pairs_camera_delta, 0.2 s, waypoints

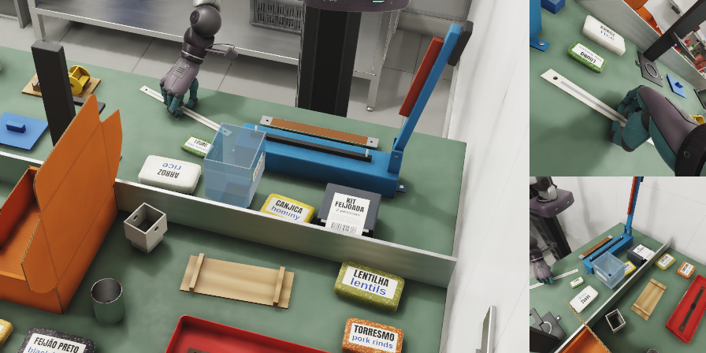R -205 -162 1895, -3 71 70, -59 55 -59, 7, tips 17 30 107, 18 62 108, 6 44 74, -10 40 66, -21 39 60. Base. Camera 2055, 4 -70 -71

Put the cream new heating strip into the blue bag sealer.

position x=+0 y=+1 z=+2 rotation rx=+0.1 ry=+0.1 rz=+0.0 grip=-3 thumb thumb_x=+0 thumb_y=+2 thumb_z=-2 index index_x=+0 index_y=-3 index_z=-2 middle middle_x=+0 middle_y=+0 middle_z=-2 ring ring_x=+0 ring_y=+0 ring_z=-2 little little_x=+0 little_y=+0 little_z=-2 | base forward=+0 left=+0 turn_left=+0.0
